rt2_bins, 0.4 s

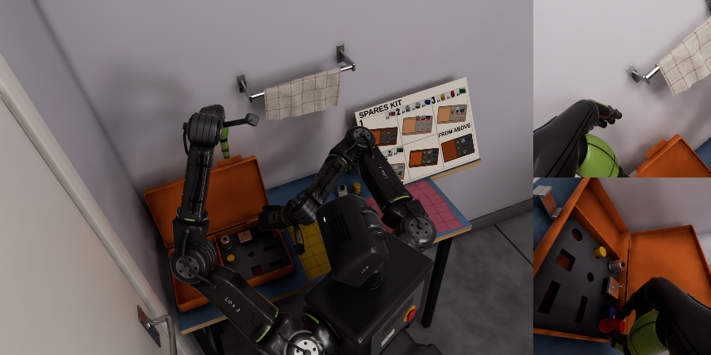R 405 -24 100, 37 -31 -88, 71 70 6, 7, tips 15 31 124, 16 60 125, 7 45 63, -10 42 56, -22 41 51. L 481 16 470, 28 -20 -94, -77 54 -34, 96, tips 15 12 123, 21 -106 124, 4 -106 125, -13 -107 122, -28 -104 102. Base. Camera -311 444 1152, 60 -40 -69, -67 -73 -15

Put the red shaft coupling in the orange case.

0 145 177 119 127 129 126 255 128 128 128 128 128 128 128 128 128 128 128 128 128 128 128 128 128 128 128 128 128 0 128 128 128 128 128 128 128 128 128 128 128 128 128 128 128 128 128 128
